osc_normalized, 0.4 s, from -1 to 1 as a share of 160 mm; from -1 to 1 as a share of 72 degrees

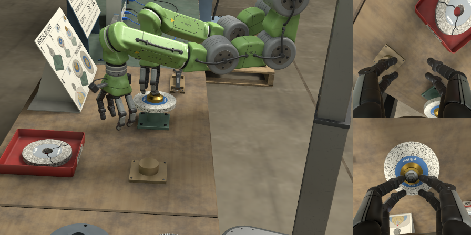R 496 148 132, -1 -1 -100, -17 98 0, 28, tips 18 -22 146, 18 22 147, -18 21 146, -18 -21 146. L 497 442 151, 0 0 -100, 85 -52 0, 61, tips 19 39 146, 18 -39 146, -18 -39 146, -18 39 146. Base. Camera -59 1766 895, 24 -86 -45, -95 -30 6

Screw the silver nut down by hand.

[-0.060, 0.072, 0.002, 0.006, 0.003, 0.682, 0.56, 0.000, 0.000, 0.000, 0.000, 0.000, 0.000, 0.000, 0.000, 0.000, 0.000, 0.000, 0.000, 0.000, 0.000, 0.000, 0.000, 0.000, 0.000, 0.02, 0.000, 0.000, 0.000, 0.000, 0.000, 0.000, 0.000, 0.000, 0.000, 0.000, 0.000, 0.000, 0.000, 0.000, 0.000]
